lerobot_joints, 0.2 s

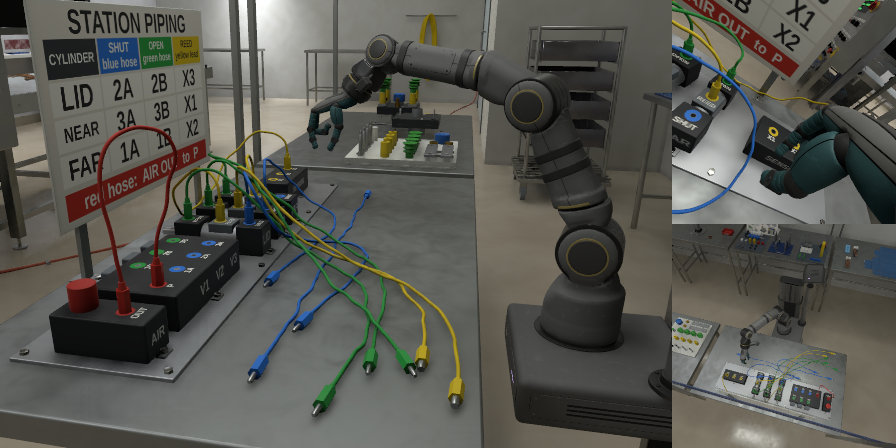R joints 16 18 -12 65 24 60 -16, 563 -155 134, 9 15 -99, 98 -21 6, 11, tips 13 23 104, 13 56 105, 6 37 62. Torso joints 350. Base. Camera 293 1011 357, 19 -93 -31, -98 -20 0
{"j1.pos": 15.7, "j2.pos": 18.4, "j3.pos": -12.2, "j4.pos": 65.4, "j5.pos": 23.6, "j6.pos": 60.0, "j7.pos": -16.3, "grip.pos": 14, "thumb_x.pos": 12.9, "thumb_y.pos": 22.6, "thumb_z.pos": 104.4, "index_x.pos": 13.0, "index_y.pos": 56.0, "index_z.pos": 105.3, "middle_x.pos": 5.7, "middle_y.pos": 36.8, "middle_z.pos": 62.0, "t1.pos": 349.8, "forward.pos": 0.0, "left.pos": 0.0, "turn_left.pos": 0.0}

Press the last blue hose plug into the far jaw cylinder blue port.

{"j1.pos": 13.4, "j2.pos": 14.4, "j3.pos": -13.8, "j4.pos": 71.1, "j5.pos": 14.7, "j6.pos": 57.0, "j7.pos": -20.7, "grip.pos": 14, "thumb_x.pos": 12.8, "thumb_y.pos": 22.7, "thumb_z.pos": 104.4, "index_x.pos": 12.2, "index_y.pos": 55.9, "index_z.pos": 105.4, "middle_x.pos": 5.6, "middle_y.pos": 36.7, "middle_z.pos": 61.3, "t1.pos": 349.8, "forward.pos": 0.0, "left.pos": 0.2, "turn_left.pos": 0.0}
